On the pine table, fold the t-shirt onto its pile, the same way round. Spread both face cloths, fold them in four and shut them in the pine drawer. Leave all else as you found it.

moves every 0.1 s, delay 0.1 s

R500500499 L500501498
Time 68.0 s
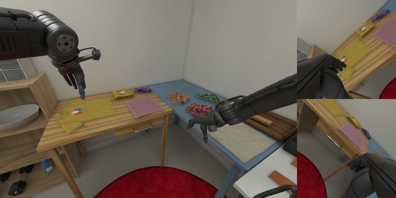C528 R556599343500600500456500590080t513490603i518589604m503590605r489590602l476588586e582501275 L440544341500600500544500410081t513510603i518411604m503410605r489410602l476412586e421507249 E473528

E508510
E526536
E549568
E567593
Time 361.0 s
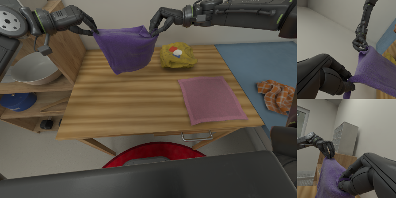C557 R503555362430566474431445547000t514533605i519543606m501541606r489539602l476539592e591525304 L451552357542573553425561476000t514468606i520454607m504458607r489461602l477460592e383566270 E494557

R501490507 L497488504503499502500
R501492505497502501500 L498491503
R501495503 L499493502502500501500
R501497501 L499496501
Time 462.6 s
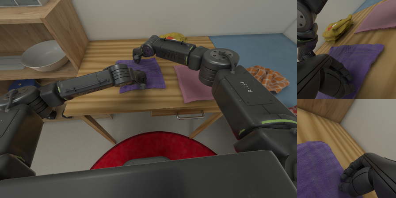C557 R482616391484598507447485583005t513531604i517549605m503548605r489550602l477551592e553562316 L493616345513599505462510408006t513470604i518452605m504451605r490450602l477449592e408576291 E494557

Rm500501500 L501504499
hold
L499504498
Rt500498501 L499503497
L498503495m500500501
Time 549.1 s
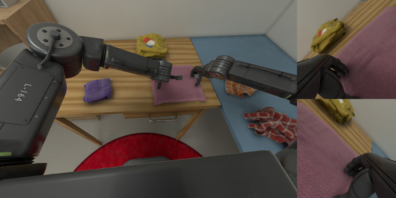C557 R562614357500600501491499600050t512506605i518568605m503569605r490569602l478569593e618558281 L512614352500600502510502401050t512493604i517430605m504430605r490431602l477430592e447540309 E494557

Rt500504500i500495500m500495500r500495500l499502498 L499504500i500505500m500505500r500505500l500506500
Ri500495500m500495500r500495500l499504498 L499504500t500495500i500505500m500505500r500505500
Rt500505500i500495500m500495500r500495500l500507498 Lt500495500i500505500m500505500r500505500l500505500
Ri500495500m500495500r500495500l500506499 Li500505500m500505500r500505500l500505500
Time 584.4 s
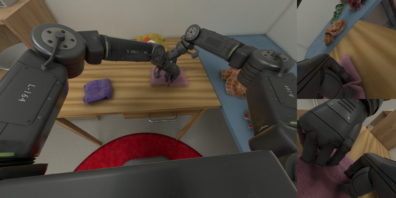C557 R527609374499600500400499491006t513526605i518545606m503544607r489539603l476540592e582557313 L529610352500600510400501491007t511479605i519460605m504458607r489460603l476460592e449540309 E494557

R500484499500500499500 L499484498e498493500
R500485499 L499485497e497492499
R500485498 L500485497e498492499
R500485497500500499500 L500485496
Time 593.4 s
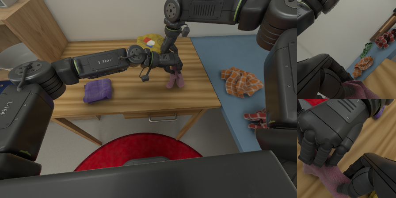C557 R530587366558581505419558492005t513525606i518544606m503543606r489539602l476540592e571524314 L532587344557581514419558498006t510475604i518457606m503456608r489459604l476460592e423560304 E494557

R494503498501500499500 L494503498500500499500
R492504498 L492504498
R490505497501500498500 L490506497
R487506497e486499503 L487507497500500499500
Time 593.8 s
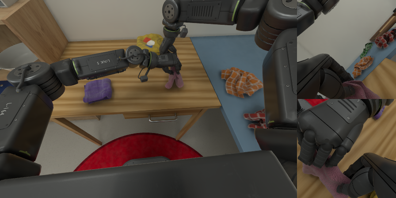C557 R528588366558581505419559493005t513525606i518544606m503543606r489539602l476540592e570524314 L530588344558581514419558498006t510475604i518457606m503456608r489459604l476460592e422561303 E494557

R486507496500500498500 L486507497500501498500
R485506497 L485507497
R485506497 L485506497
R485505497 L486506497500500499500
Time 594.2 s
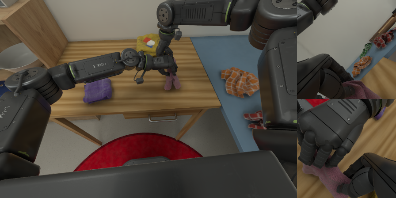C557 R524590365560580505420560493005t513525606i518544606m503543606r489539602l476540592e566524315 L526590344559580513420560498006t510475604i518457606m503456608r489459604l476460592e419564301 E494557

R486505497 L486505496
R486505496501499499500 L485504496
R485504496 L485504497
R485504496 L485504497
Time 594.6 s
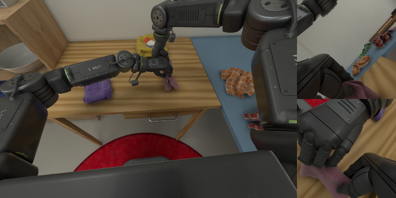C557 R520591364560580506421560493005t513525606i518544606m503543606r489539602l476540592e563525316 L522591343559579514420560499006t510475604i518457606m503456608r489459604l476460592e415566299 E494557

R485503497500500500500 L485503497
R485503497 L485503497
R485502497 L485503497
R485502497 L485503497
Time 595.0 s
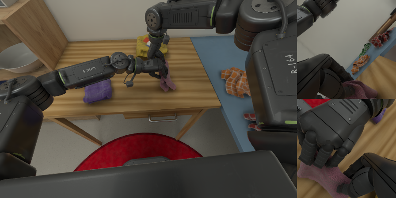C557 R515592364560579506421561492005t513525606i518544606m503543606r489539602l476540592e559526317 L517592342560579513420560498006t510475604i518457606m503456608r489459604l476460592e411567297 E494557

R485503497e485500501 L484502497
R485503496 L485503496
R485503497 L485503496
R485503497 L485503496
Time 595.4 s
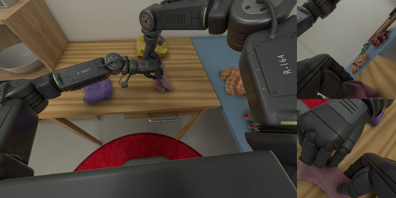C557 R510593363560580506421561492005t513525606i518544606m503543606r489539602l476540592e555526317 L512593342560579514420560498006t510475604i518457606m503456608r489459604l476460592e407568294 E494557

R486504497 L485504497
R486504497 L486504497
R486504497 L486505497
R486505496 L486505497
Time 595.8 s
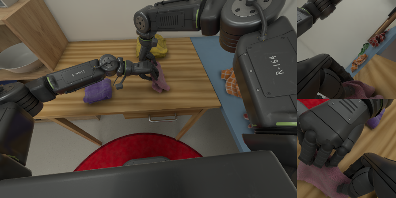C557 R505594362560579506421561492005t513525606i518544606m503543606r489539602l476540592e551527317 L507594341560579514420560498006t510475604i518457606m503456608r489459604l476460592e404569292 E494557

R486505496 L486506497500500501500
R486506497500500501500 L486506497
R486506497 L486506497
R487507497500500501500 L486507497500500501500
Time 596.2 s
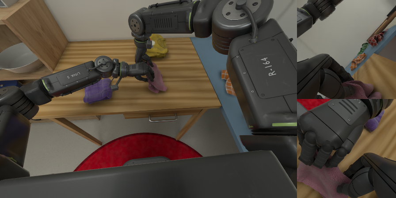C557 R501595362560580506421561492005t513525606i518544606m503543606r489539602l476540592e547529318 L503595340559579513420560498006t510475604i518457606m503456608r489459604l476460592e401570289 E494557

R487507497 L486507497
R487507497500500501500 L487507497500500501500
R487507497 L487507497
R487507497500500501500 L487507497500500501500
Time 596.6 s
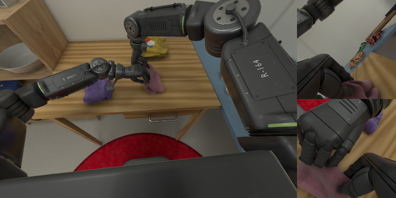C557 R495598361559580506420560492005t513525606i518544606m503543606r489539602l476540592e544531318 L497598339558580514419559498006t510475604i518457606m503456608r489459604l476460592e398570286 E494557

R487507497e487504498 L487507497
R487507497501500501500e487504499 L487507497500500501500
R488508497e486504499 L487508497500500501500
R487508497500500501500 L487508497
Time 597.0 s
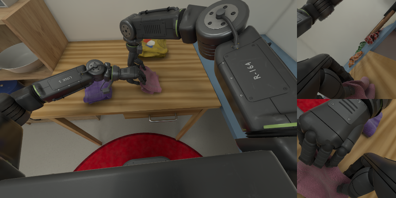C557 R491600360559581506420559492005t513525606i518544606m503543606r489539602l476540592e540533318 L493600339558581513419558498006t510475604i518457606m503456608r489459604l476460592e396571284 E494557

R488508497500500501500 L487508497
R488508497 L488508497
R488508497e490512499 L488508498500500501500
R488508498500500501500e490514499 L488509498
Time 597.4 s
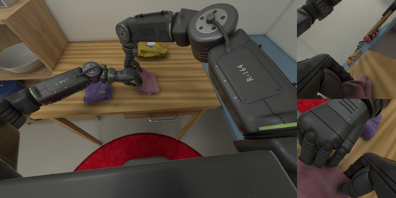C557 R486602359558581506419558492005t513525606i518544606m503543606r489539602l476540592e536535317 L488602338557581513418558498006t510475604i518457606m503456608r489459604l476460592e394572281 E494557

R488509497e490515499 L488509497
R488509498e489514498 L488509497
R488509497e490514497 L488509497500499501500
R489509497e488514498 L488509498
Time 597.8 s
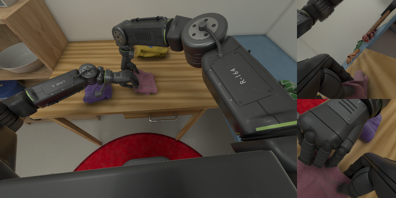C557 R482605359557582506418557492005t513525606i518544606m503543606r489539602l476540592e533539317 L484605338556581513418557498006t510475604i518457606m503456608r489459604l476460592e392573279 E494557

R490509497e489512497 L489509498
R492507498e491511497 L491507498
R493506498501500501500e492509499 L493506498
R495504499e494508499 L495505499
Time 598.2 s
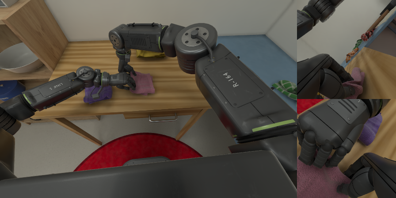C557 R479607359557582506418557492005t513525606i518544606m503543606r489539602l476540592e530544317 L481607337556582514418556498006t510475604i518457606m503456608r489459604l476460592e391574277 E494557

R498503499
R500502499500500500500 L499502499
hold
hold
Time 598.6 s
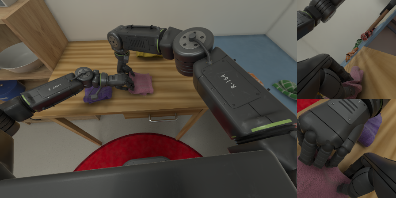C557 R477608358556582506418557492005t513526606i518544606m503543606r489539602l476540592e529545316 L479608337556582514418556498006t510475604i518457606m503456608r489459604l476460592e390574276 E494557

hold
hold
hold
R502500499 L502501499
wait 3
R502499499 L501499499
R502498498 L501498499
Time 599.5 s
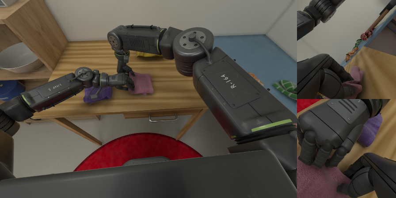C557 R477608358557582506418557492005t513526606i518544606m503543606r489539602l476540592e529545316 L479608337556582514417556498006t510475604i518457606m503456608r489459604l476460592e390574276 E494557

R501495498500500501500e503502501 L501495498500500501500
R501493497e505502501 L501494497
R501491497 L500491497
R501489496500500501500 L500489497500500501500
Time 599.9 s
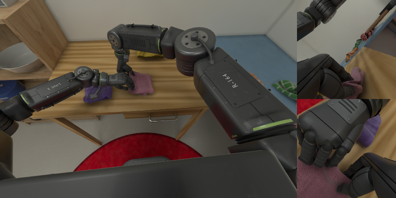C557 R477607358556583506418556492005t513526606i518544606m503543606r489539602l476540592e530545317 L479607337555582514417556498006t510475604i518457606m503457608r489459604l476460592e390573276 E494557

R500488497 L500488497500500502500
R500487497500500502500 L500487496
R500487497 L500487496500500502500
R501487496499500502500 L500487496
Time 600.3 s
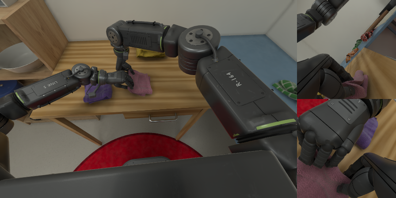C557 R477603357555583506417555492005t513526606i518544606m503543606r489539602l476540592e532544317 L479603336554583514416555498006t510475604i518457606m503457608r489459604l476460592e389570276 E494557

R500488496 L500488497499500502500
R501488496499500502500 L500488496
R501489497 L500489497
R501490497 L500490497500500501500
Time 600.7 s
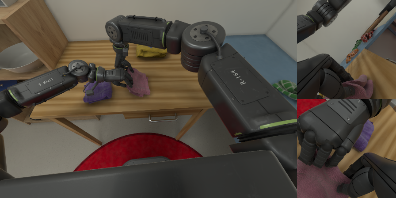C557 R476599356553584505416554492005t513526606i518544606m503543606r489539602l476540592e533542317 L478599335552584513415553497006t510475604i518457606m503457608r489459604l476460592e387567276 E494557

R500492497500501501500 L500493498
R500495498 L501495498
R501497498 L501497498
hold
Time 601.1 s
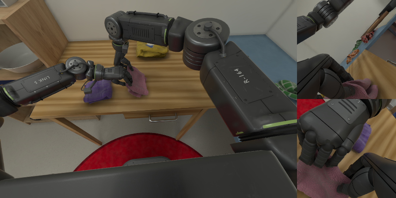C557 R476596356552585505415553492005t513526606i518544606m503543606r489539602l476540592e534540318 L478596335551585513415552497006t510475604i518457606m503457608r489459604l476460592e387565276 E494557

hold
hold
R501502499 L501501499
R501504499 L501502499
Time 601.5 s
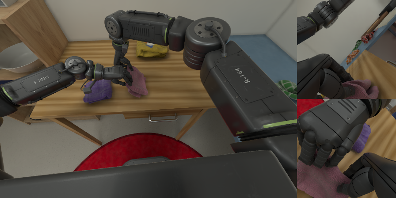C557 R476596356552585504415552492005t513526606i518544606m503543606r489539602l476540592e535540318 L478596334551585513415552498006t510475604i518457606m503457608r489459604l476460592e387565276 E494557

R501506499 L501504499
R500508499 L501505499
R500510499 L500507499500499500500
R500512499501499499500 L500508500
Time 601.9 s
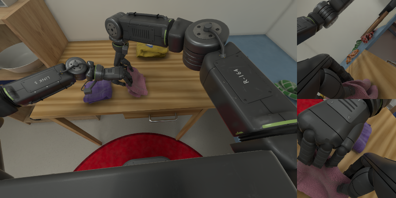C557 R476597356552585504415552492005t513526606i518544606m503543606r489539602l476540592e534541318 L478597334552585513415552497006t510475604i518457606m503457608r489460604l476460592e387565276 E494557

R501513500 L500508500
R501514500 L501508500501500499500
R500514499 L501508499
R500514499500500499500 L501509499
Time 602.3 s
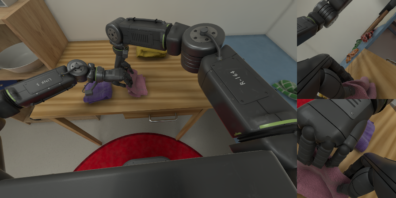C557 R476602356553585505416553492005t513526606i518544606m503543606r489539602l476540592e534543318 L478599335552584514415553497006t510475604i518457606m503457608r489460603l476460592e387566275 E494557

R500514499 L500509499500500499500
R500513499e494504498 L500509499
R500513499e494504499 L500508499
R501511499e494503500 L501506499
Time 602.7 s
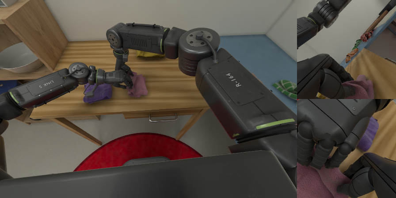C557 R475606356554584505416554492005t513526606i518544606m503543606r489539602l476540592e532546317 L478602335553584514416554497006t510475604i518457606m503457608r489460604l476460592e387568275 E494557

R501509499 L501505499
R501507499 L501504499
hold
R501502500
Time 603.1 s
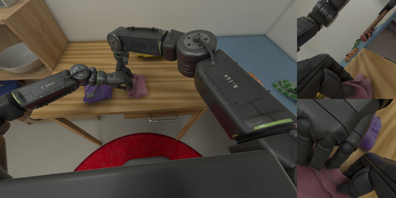C557 R475609356554584505416554492005t513526606i518544606m503543606r489539602l476540592e531547317 L478604335553584513416554497006t510475604i518457606m503457608r489460604l476460592e388569275 E494557

hold
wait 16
Rt502523492i499490496m500497497r500504501l499504501
Rt500506497i500504499m500509499r498515502l498515501
Rt500493499i500514500m500519501r500519501l499520501
